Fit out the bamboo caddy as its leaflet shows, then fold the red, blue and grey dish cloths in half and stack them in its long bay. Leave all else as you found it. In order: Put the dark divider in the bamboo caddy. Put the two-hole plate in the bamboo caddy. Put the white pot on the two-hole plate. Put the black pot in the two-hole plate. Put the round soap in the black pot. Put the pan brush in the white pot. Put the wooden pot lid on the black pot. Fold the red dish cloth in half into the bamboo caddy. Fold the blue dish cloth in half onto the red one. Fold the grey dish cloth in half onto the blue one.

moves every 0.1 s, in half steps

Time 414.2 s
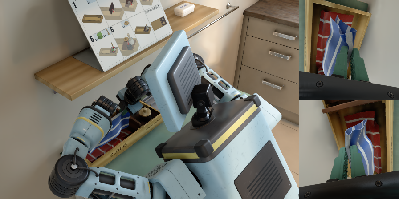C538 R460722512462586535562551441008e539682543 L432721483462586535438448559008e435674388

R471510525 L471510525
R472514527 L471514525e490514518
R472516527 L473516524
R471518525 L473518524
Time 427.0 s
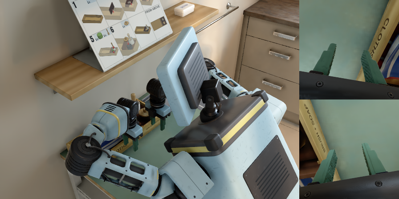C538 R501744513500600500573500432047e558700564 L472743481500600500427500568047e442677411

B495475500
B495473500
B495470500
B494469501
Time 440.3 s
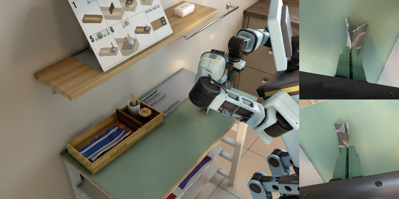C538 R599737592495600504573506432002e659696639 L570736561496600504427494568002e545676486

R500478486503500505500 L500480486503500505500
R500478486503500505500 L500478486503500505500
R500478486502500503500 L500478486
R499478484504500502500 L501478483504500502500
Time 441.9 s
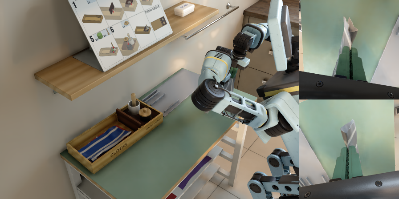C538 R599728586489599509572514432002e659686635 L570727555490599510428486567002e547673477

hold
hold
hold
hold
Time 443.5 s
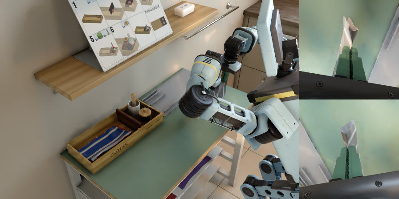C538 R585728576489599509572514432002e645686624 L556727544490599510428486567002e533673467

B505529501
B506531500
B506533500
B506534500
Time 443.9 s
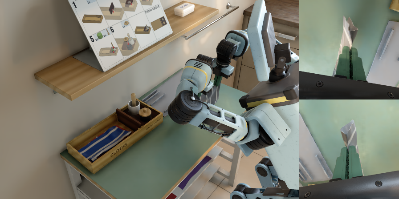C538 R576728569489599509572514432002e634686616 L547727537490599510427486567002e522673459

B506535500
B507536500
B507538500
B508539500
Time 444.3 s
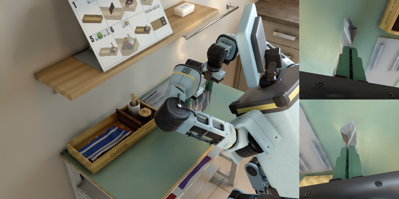C538 R562728558489599509572514432002e621686607 L533727527490599510427486567002e510673449

B508539500
B507540501
B507541501
B508541500
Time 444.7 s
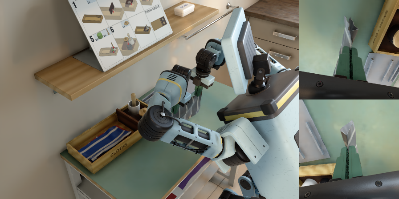C538 R548728547489599509573514433002e607686596 L519727516490599510427486567002e496673438

B508541500
B508541500
B507540500
B507540500
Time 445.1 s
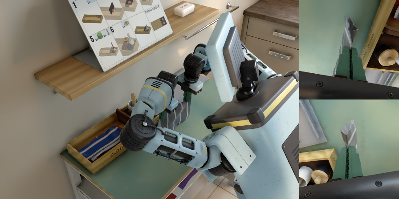C538 R533728537489599509572514433002e592686586 L504727506490599510427486567002e481673428

B507539500
B508539500
B507538500
B507537501
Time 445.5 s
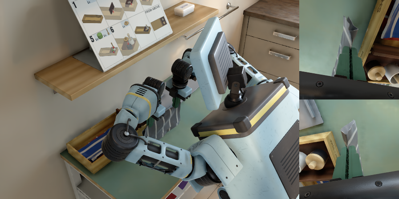C538 R519728527489599509573514433002e579686576 L490727495490599510427486567002e468673418

B507535501
B506534500
B506533500
B506531500
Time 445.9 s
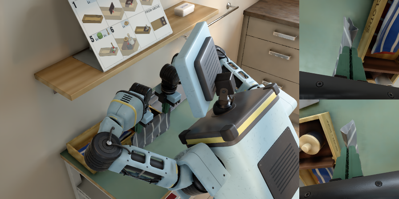C538 R507728517489599509573514433002e567686567 L478727486490599510427486567002e456673408

B506529500
B505527500
B505525500
B504523500
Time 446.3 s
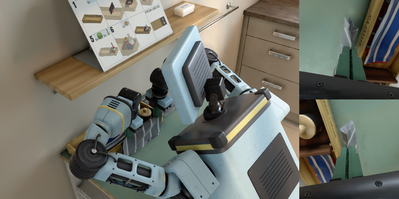C538 R499728511489599509573514433002e557686559 L470727480490599510427486567002e446673401

B504521500
B503519500
B503517500
B503514500
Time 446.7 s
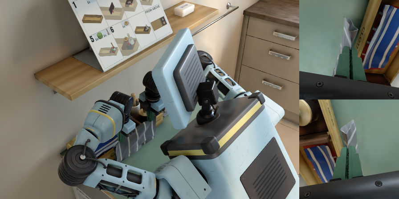C538 R491728505489599509573514433002e550686554 L462727474490599510427486567002e439673396

B502511500
B502509500
B501507500
hold
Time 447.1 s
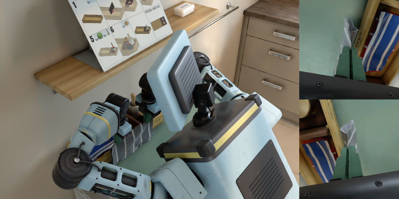C538 R487728503489599509573514433002e547686552 L458727471490599510427486567002e436673394

hold
hold
hold
hold
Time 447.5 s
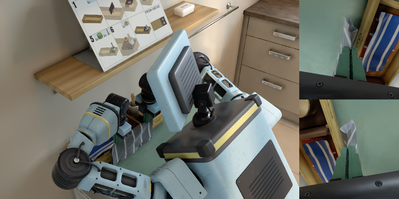C538 R488728503489599509573514433002e547686552 L459727471490599510427486567002e436673394

hold
hold
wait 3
R494496499502500503500 L494496499502500503500
R489492498506500506500 L489492498506500506500
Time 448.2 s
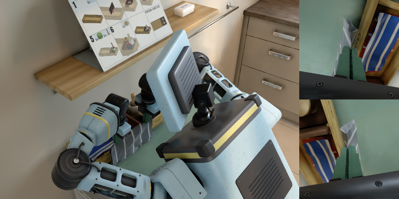C538 R487727503488599510572516433002e547685552 L458726471488599511427484567002e436673393

R479484497511500510500 L481484496509500511500
R471480495514500515500 L472480497512500516500
R465476494516500518500 L467476497516500518500
R465474494517500520500 L465474496516500518500
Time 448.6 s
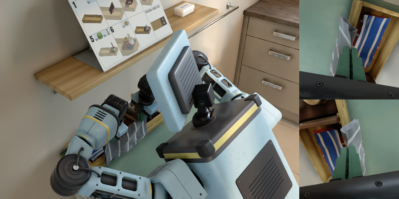C538 R480723501478595521570530435002e544682548 L452722471478595521430469565002e436672388

R464476499516502518500 L464478499516500518500
R464482504514502515500 L465482505515500516500
R464488511510500512500 L465488512510500512500
R466494517509500511500 L466494517508500509500
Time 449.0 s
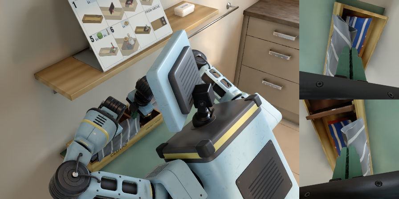C538 R473719503468590530566543438002e542678544 L444718472468590530434457561002e437673383

R467498526508500509500 L464498522508500509500e494510506
R466500529507500507500 L465500527507500507500e492512510
R466500529506500506500 L468500528505500508500
R467502526506500506500 L467502526504500507500
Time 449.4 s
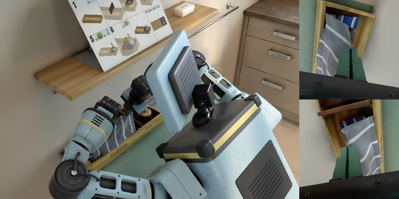C538 R465719509464587534563550441002e541679543 L437718478463587534437450559002e436675385

R468502528506500506500e500500500 L467502526506500506500
R468504528504500507500e499498498 L467504526506500506500
R468506528503500505500e496508500 L469508526
R469510526e493512500 L469510526502500503500
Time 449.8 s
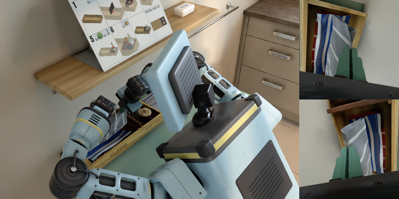C538 R459721515461585537562553442002e540680543 L430720484461585536438447558002e435676388

R471512525 L469512526501500502500
R471512525 L471514525
R472514527 L471514525
R472514527 L471514525500500500500
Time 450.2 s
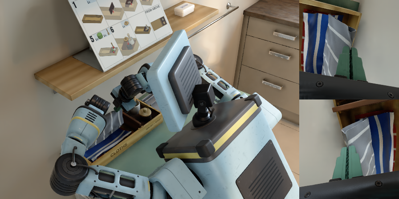C538 R453724520461585537562553442002e538683543 L424723490461584536438446557002e434677392

R472514527 L471514525
R471514525 L471514525499500498500e493514523
R471514525499500498500 L471514525
R472512527 L471514525
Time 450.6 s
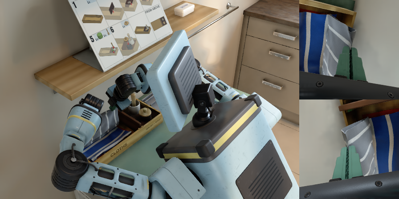C538 R446727526462585536562552442002e536686542 L418726495462585536437448558002e433679397

R474510526 L471510525498500501500
R476510525498500501500 L474508523
R481508519 L481506519499500498500
R486504511499500498500 L489506512
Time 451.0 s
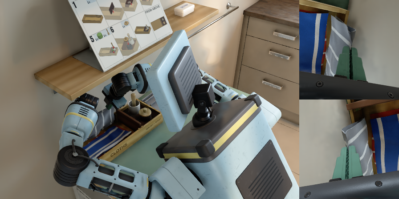C538 R442728530462586535562552441002e534689541 L413727500462586535437449559002e433680403

L493502504
hold
hold
R501500502
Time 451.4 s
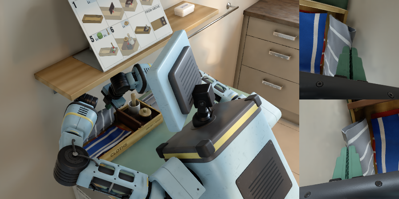C538 R441729531463586535563551441002e533689540 L413728500462586535437449559002e433680403

hold
hold
hold
hold
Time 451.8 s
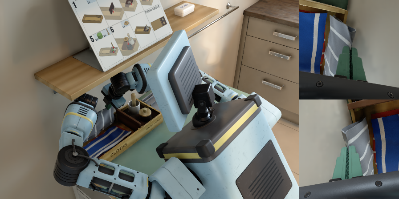C538 R441729531463586535563551441002e533689540 L413728500462586535437449559002e433680403

hold
hold
hold
hold
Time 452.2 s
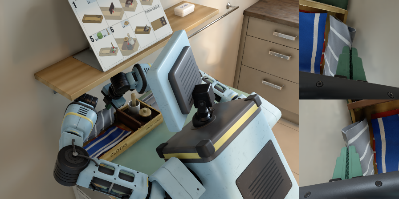C538 R441729531463586535563551441002e533689540 L413728500462586535437449558002e433680403

hold
hold
R500502500 L502502499
R502506499 L502506499
R503512498499500498500 L503512498499500498500
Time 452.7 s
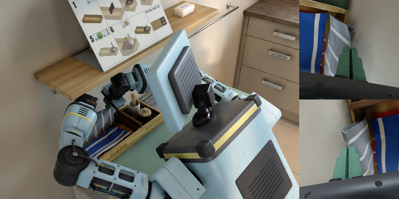C538 R441729531463586535563551441002e533689540 L413728500462586535437449558002e433680403

R503516498498500497500e500500500 L503518498496500498500
R505520497496500498500 L505520497496500498500
R506518494496500498500 L507520496498500497500
R507518493498500497500 L510518494498500497500
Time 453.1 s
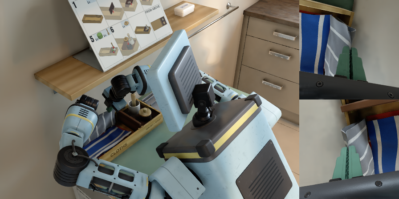C538 R443733530464587533564549440002e533690541 L414732499464587533436451560002e432681403

R509516492498500497500 L511516491497500495500
R512516490497500495500 L510514489497500495500
R512514490495500496500 L511514488496500498500
R511514488495500496500 L512514490496500498500e497508495
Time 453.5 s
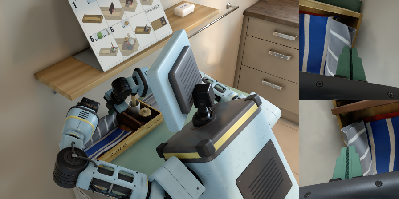C538 R445736528467589531565545439002e534692542 L416735497467589531435454561002e432682403

R511514488 L512512490497500495500e497508495
R513512487498500497500 L512514490497500495500e497508495
R513512487497500495500 L513512487495500496500
R513512487495500496500 L513512487
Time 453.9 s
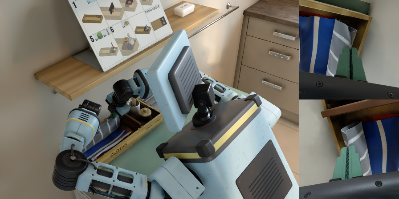C538 R448739525469591529566542438002e534693543 L419738495469591528434458562002e431683402

R513512487495500496500 L513512487497500495500
R514512489497500495500 L514514489497500495500
R512514490497500495500 L514514489495500496500
R511514488495500496500 L513512487495500496500
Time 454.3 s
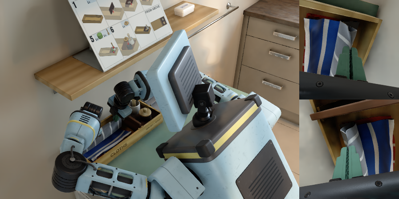C538 R450742523472592526567538437002e534694543 L422741492472592526432462563002e431684401

R513514487 L513512487497500495500
R513512487498500497500 L512512490497500495500
R511514488497500495500 L512514490
R511514488495500496500 L512514490496500498500
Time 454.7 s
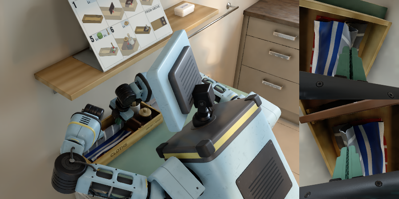C538 R453745520475594524568535436002e534696544 L425743489475594524431465564002e431684399

R512514490495500496500e502502503 L511516488495500496500
R512514490497500495500e500498500 L513516487497500495500
R511514488497500495500 L513514487497500495500
R510514486495498496500 L511514488495500496500
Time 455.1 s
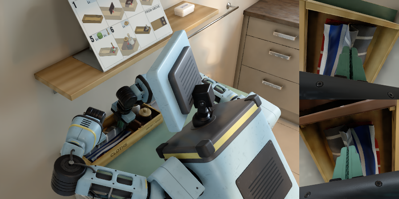C538 R456748518478595521569531435002e535696545 L427747487477595521430469565002e430686398

R512514490 L511514491495500496500
R512516490498500497500 L512516490
R511516491497500495500 L512514490498500497500
R510516489 L511514491498500497500
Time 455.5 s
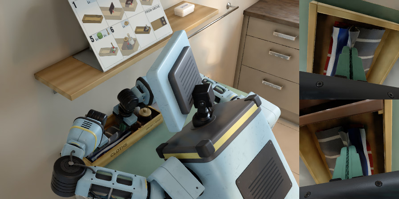C538 R458751515480596519571527435002e535698545 L430750484480596519430472565002e430686398

R511516491 L511516491498500497500
R511516491499502498500 L511516491
R511514491496500498500 L511516491499500498500
R509514492496500498500 L509516492496500498500
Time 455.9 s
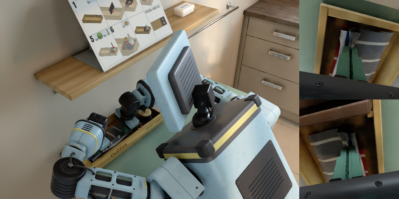C538 R460754513481597517571526434002e535700546 L432753482481597518429474566002e430687397

R509514492 L509514492
R507512493499500498500 L506510494
R504508495 L504506495
hold
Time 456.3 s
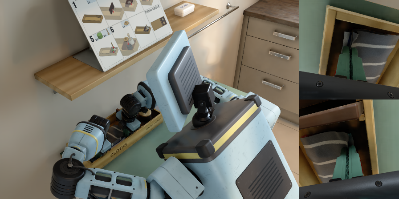C538 R462756512482597516571524434002e535701546 L433755481482597516429476566002e430688397

hold
hold
R500500500500500500516 L500500500500500500516
R502500499 L502500499
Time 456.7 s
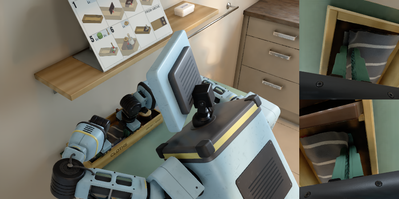C538 R462757512482597516571524434010e535701546 L433756481482597516429476566017e430688397

hold
hold
hold
R500496500499500498500 L500498500499500498500
R502492499498500497500 L502494499498500497500
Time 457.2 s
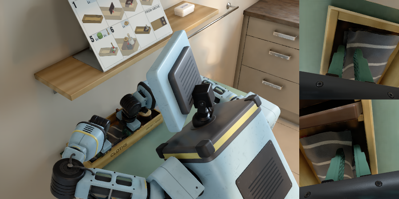C538 R462756511483597516571523434018e535701546 L434755481483597516429477566018e430688397

R504488495495500496500 L504488495496500493500
R506482494493500493500 L506482494493500493500
R504478495493500493500 L504478495493500493500
R504476495494500494500 L503476498496500493500
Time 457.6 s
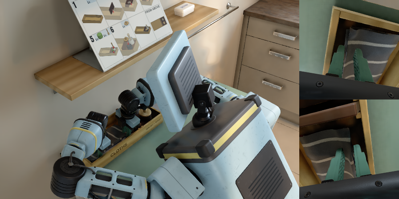C538 R463752510487599511572517433018e535700546 L435751480488599512428483567018e430686397

R503476498497500495500 L502476499497500495500e501496502
R502474499498500497500 L500474500496500498500e500498504
R500476500498500497500 L502476499495500496500e502496506
R500476500495500496500 L502476499e503492505
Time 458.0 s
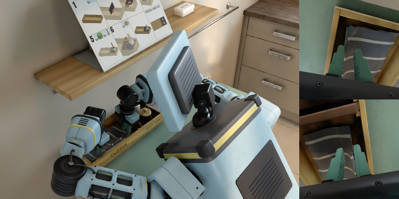C538 R463747510490599509572513432018e535698545 L435746480490599509427487567018e430685398

R500474500 L500474500498500497500
R500474500498500497500 L500474500498500497500
R502478499498500497500 L500476500498500497500
R501480497498500497500 L500480500496500498500
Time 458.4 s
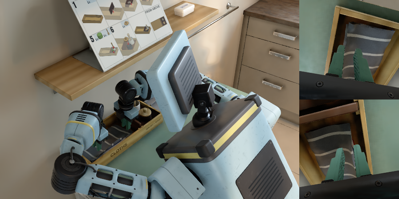C538 R463742510492599507573510432018e534696544 L435741480493599507427490568018e431683398

R500484500498500497500 L500486500496500498500
R500490500 L500490500
hold
R500498500
hold
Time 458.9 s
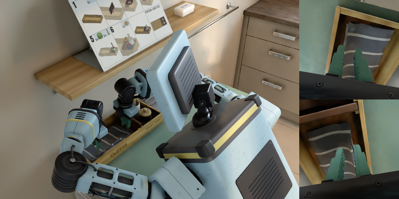C538 R463740510494600506573509432018e534695543 L435739479493600506427491568018e432682399

hold
R507500496500500500504 L504498495499500498504
R514498489499500498517e507490503 L511498488499500498517
R526496481 L523494476
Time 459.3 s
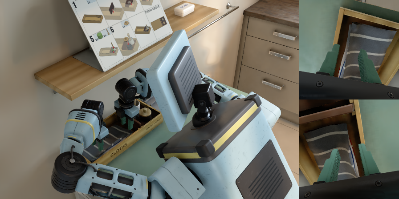C538 R465739509494600506573508432035e535694544 L436739478494600505427492568035e432682398

R537494472497500499514 L532492465499500498514
R545492467496500498500 L538492459498500497500
R549490465498500497515 L542492457498500497515
R549492465498500497500 L543490456498500497500e502502466
